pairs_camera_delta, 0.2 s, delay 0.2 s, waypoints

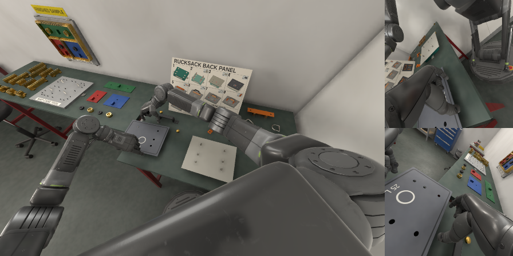R -236 -45 735, -3 67 75, -97 -19 14, 51, tips 15 2 124, 15 91 125, 6 44 74, -10 40 66, -22 39 60. L -285 116 622, 3 47 88, -97 -19 13, 51, tips 15 -2 124, 15 -92 125, 6 -44 74, -10 -40 66, -22 -39 60. Base. Head -23 55. Camera 1464, 0 -57 -82

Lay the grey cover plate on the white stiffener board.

R: position x=+0 y=+8 z=+10 rotation rx=+0.1 ry=-0.3 rz=-0.4 grip=-1 thumb thumb_x=+0 thumb_y=+0 thumb_z=-1 index index_x=+0 index_y=+0 index_z=+0 middle middle_x=+0 middle_y=+0 middle_z=-1 ring ring_x=+0 ring_y=+0 ring_z=-1 little little_x=+0 little_y=+0 little_z=+0 | L: position x=+0 y=+8 z=+11 rotation rx=+0.1 ry=-0.4 rz=-0.3 grip=-1 thumb thumb_x=+0 thumb_y=-1 thumb_z=+0 index index_x=-1 index_y=+0 index_z=+0 middle middle_x=+0 middle_y=+0 middle_z=+0 ring ring_x=+0 ring_y=+0 ring_z=+0 little little_x=+0 little_y=+0 little_z=+0 | base forward=+0 left=+0 turn_left=+0.0 | head pan=+0.7 tilt=+0.0
